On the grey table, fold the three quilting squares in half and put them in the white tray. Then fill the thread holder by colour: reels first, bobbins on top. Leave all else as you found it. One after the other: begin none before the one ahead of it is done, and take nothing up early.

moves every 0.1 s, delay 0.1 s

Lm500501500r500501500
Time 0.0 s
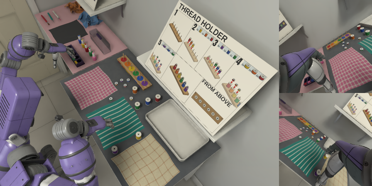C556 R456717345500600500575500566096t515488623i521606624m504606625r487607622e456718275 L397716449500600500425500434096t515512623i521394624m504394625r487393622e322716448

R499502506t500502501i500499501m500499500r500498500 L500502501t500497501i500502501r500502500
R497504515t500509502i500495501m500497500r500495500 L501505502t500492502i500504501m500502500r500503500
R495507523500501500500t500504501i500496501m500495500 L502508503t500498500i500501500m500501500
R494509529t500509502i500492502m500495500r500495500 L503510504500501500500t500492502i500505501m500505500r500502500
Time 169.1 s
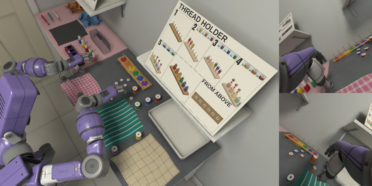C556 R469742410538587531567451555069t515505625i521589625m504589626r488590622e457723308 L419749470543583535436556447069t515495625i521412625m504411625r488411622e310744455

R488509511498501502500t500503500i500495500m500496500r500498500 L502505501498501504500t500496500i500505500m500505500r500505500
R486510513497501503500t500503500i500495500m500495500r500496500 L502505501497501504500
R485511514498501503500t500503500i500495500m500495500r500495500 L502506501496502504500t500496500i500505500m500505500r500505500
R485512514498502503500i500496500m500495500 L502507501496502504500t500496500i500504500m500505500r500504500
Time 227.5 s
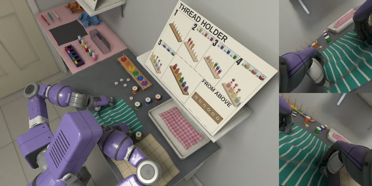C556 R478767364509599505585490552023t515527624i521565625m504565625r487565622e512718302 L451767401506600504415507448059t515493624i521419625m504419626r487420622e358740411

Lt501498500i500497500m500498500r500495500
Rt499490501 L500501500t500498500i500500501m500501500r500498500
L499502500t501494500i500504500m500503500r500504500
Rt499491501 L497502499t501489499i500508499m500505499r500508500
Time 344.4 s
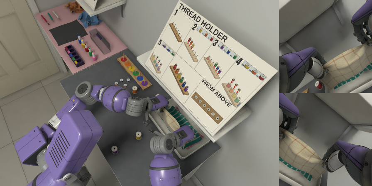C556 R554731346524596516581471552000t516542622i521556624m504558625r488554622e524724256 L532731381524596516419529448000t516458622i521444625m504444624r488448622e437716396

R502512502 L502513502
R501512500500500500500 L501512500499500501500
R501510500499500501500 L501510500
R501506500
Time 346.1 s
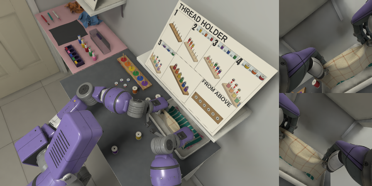C556 R555739347523596515581472552000t516542622i521556624m504558625r488554622e525727256 L532739382523596515419528448000t516458622i521444625m504444624r488448622e437721397

R501516501499500501500 L501516501499500501500e500506502
R502515502499500501500 L502515501e501505501
R504513503499500501500e500502501 L504513503499500501500e502503500
R507513504499500501500 L507512504499500502500e504506498
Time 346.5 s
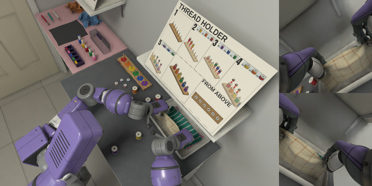C556 R555745347522597514581474552000t516542622i521556624m504558625r488554622e525730256 L533745382522597514418526448000t516458622i521444625m504444624r488448622e437723398

R508511505 L508512505e506507497
R510514506499500501500 L510513506e506507497
R510512506499500501500 L510513507499500501500e505505497
R511512507500500502500 L511512507
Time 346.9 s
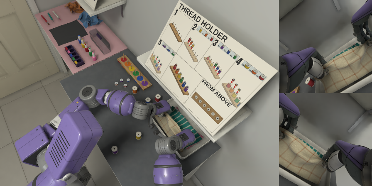C556 R559750349520597512582476552000t516542622i521556624m504558625r488554622e525731257 L537750385520597513418524448000t516458622i521444625m504444624r488448622e439726397

R511512507 L511512507499500501500
R512512507499500501500 L511512507
R512511507 L512512507499500501500
R511510508499500501500 L511510507
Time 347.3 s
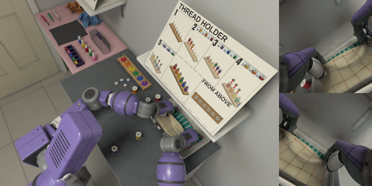C556 R564755352518598511582479553000t516542622i521556624m504558625r488554622e526733260 L541755387518598511418522448000t516458622i521444625m504444624r488448622e442728395

R511510507 L511509507499500501500
R511509507499500502500 L511508507500500502500
R510507506 L510507507
R509506506 L510507506499500501500
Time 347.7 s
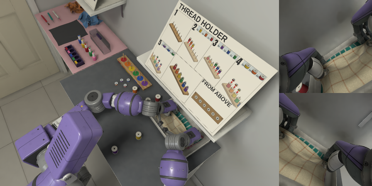C556 R568759355516598510583481553000t516542622i521556624m504558625r488554622e526734264 L546759390516598510417519447000t516458622i521444625m504444624r488448622e445730392

R509506506500500501500 L509506506499500501500
R508505505499500501500 L508505504499500501500
R508505504499500502500 L508505505499500501500
R507504505 L507504504499500501500
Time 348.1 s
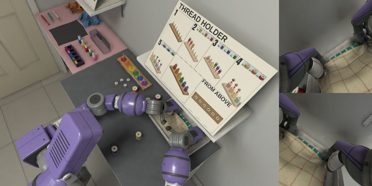C556 R572762357514599509583483553000t516542622i521556624m504558625r488554622e526735268 L549762393514599509417517447000t516458622i521444625m504444624r488448622e448732389

R506503504499500501500 L506503504499500501500
R505502503499501501500 L505502503500500501500
R503502502 L504502502500500501500
R502501501 L502501501
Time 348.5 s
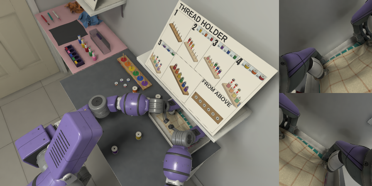C556 R574763359512599508584486553000t516542622i521556624m504558625r488554622e525735271 L552763394512599508416515447000t516458622i521444625m504444624r488448622e451732386

hold
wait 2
Rt500503499i499498500r500501500 Lt500496499i500504499m500501500r500499500
Rt500497500i499501500m500502500r500504500 Lt500502501i500499500m500497501r500495500
Rt499491502i500505501m500504501r500508500 Lt500509502i500495501m500494501r500492500
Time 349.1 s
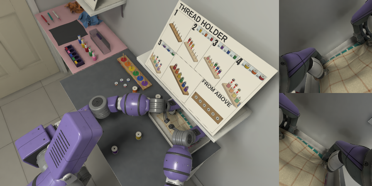C556 R575763359512599508584485553001t516542622i521557624m504558624r488555622e525735272 L552763394512599508416515447000t516458623i521444625m504444624r488447622e451732385

Rt499489502i500507501m500505501r500508500 Lt500511502i500493501m500493501r500492500
Lr500493500
Li500497500
hold
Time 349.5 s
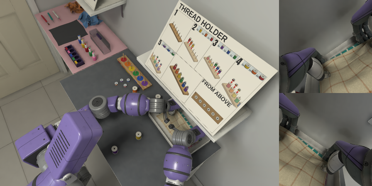C556 R575763359512599508584485553017t514531624i521563625m504563625r488563622e525735272 L552763394512599508416515447016t515468625i521437626m504437626r488437622e451732385

hold
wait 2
Rt500497500i500502500m500503500r500503500 L501500501t500504500i500497500m500497500r500497500
R502500501 L502500501
R503499502501500499500t500496500i500504500m500504500r500504500 L503499502501500499500t500504500i500497500m500497500r500497500
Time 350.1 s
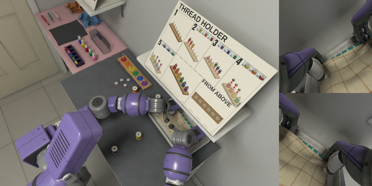C556 R575763359512599508584485553021t514529624i521564625m504565625r488565622e525735272 L552763395512599508416515447021t515471625i521435626m504435626r488435622e451732385

R504499503502499497500 L504499503502500497500t500503500i500497500m500497500r500497500
R505499503502499496500 L505498504502500497500m500497500r500497500
R505499503502500497500 L505499504502500497500
R504499503502500497500 L505499504502500496500
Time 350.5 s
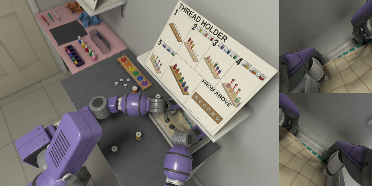C556 R577763360516598510583481553027t514526624i521568625m504568625r488568622e525736272 L554763396515598510417518447028t515474625i521432626m504431626r488431622e452732384

R503499503502500496500 L503499504502500496500t500501500
R503499502502500496500 L501499505503500496500
R503499501502500496500 L500499505503500495500
R503499501502500497500 L499499506502500496500
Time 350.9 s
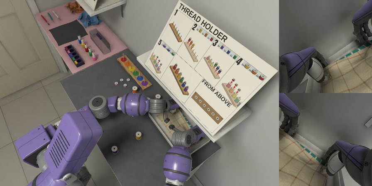C556 R578762362521597513582475552027t514526624i521568625m504568625r488568622e525736272 L556762398521597514418525448029t515475625i521431626m504431626r488430622e451733386

R503499501502500497500 L499499506502500496500e494499508
R503498501502500497500 L500499506502500496500
R503498501502500498500 L500499507502500497500
R502498502501500498500 L501499507502500498500
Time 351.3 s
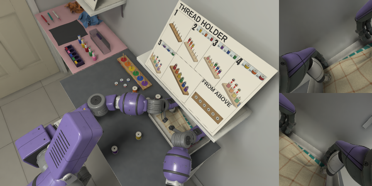C556 R580761362525595516580470551027t514526624i521568625m504568625r488568622e526737271 L556762401527595517420532449029t515475625i521431626m504431626r488430622e448733389

R502498501501500498500 L501499507502500498500
R502497501 L501498507501500498500
R502496501 L500497505501500498500
R501495501 L500496503
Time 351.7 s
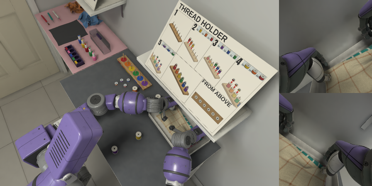C556 R581760363527595517580468551027t514526624i521568625m504568625r488568622e526737271 L556761404530594519421535450029t515475625i521431626m504431626r488430622e448734390

R501495500 L500496502
R500493500t501499500i500501500m500501500r500501500 L500493501t500501500i500499500
R500491500 L500491500
R500490500 L499490500499500501500i500499500m500499500r500499500
